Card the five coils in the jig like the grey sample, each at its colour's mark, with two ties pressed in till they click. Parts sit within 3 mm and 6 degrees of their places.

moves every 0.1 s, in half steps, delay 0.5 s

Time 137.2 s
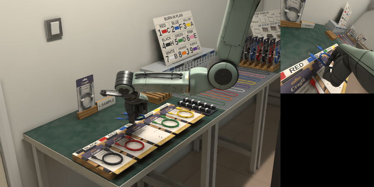C522 R492654557501600505540495592000t522544628i525566630m508554576r487552568e569588511

Rt502509496i502489493
R500500500
hold
R500504500
R501514502500502500500
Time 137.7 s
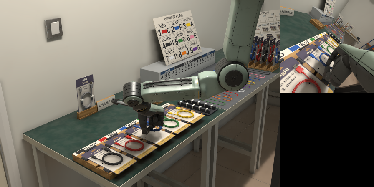C522 R505662547503600506557494582000t522544628i525566630m508554576r487552568e573588510

R503522501
R503520501
R500514500
R500512500
R500510500
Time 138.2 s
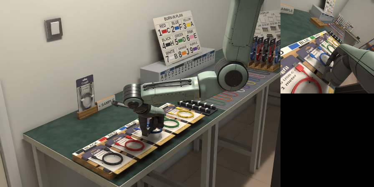C522 R505663547503600505557494582000t522544628i525566630m508554576r487552568e572588510

R500506500
hold
hold
Rt502508497i502491495
Rt501503499i501496498
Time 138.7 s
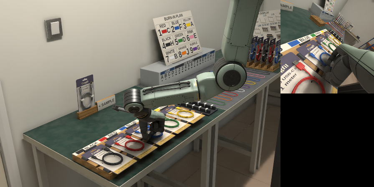C522 R505668547503600505558494581000t522544628i525566630m508554576r487552568e571588510

Rt500499500i500501500
hold
Rt500499500
Rt500499500i500501500
Rt500498500i500502500
